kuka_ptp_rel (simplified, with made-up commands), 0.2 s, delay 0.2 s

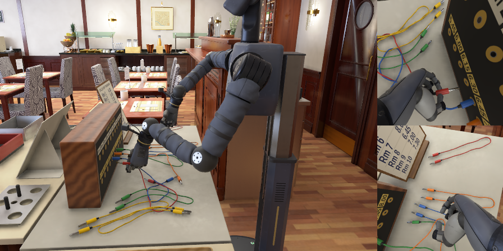R joints 83 74 -118 120 -131 46 -15, 455 -293 140, 40 64 -65, 9 -74 -67, 11, tips 17 28 106, 17 66 108, 7 43 74, -10 40 66, -21 39 59. L joints 24 10 -44 91 6 -86 159, 555 41 73, 56 -52 -64, 9 -74 67, 2, tips 16 -34 107, 20 -57 108, 6 -45 63, -10 -43 56, -22 -42 51. Torso joints 791. Camera 230 1175 635, 5 -95 -31, -100 -5 1

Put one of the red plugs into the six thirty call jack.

R: GRIP(11.6)
L: PTP_REL {A1 0.59, A2 0.00, A3 1.42, A4 -1.09, A5 1.74, A6 -0.81, A7 -0.65}
L: GRIP(0.0)
